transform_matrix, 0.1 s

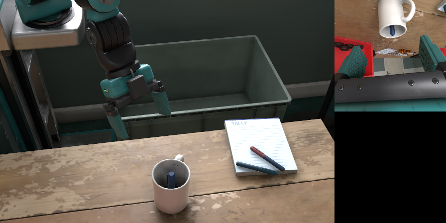R 435 -468 182, 26 -46 -85, 87 49 0, 94. Camera 413 -1017 743, 9 71 -70, 99 -14 -1
matrix: -0.414 0.872 0.260 0.435 0.739 0.489 -0.463 -0.468 -0.531 0.001 -0.847 0.182; gripper: 0.094

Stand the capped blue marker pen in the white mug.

matrix: -0.414 0.873 0.260 0.414 0.742 0.489 -0.458 -0.429 -0.527 0.003 -0.850 0.197
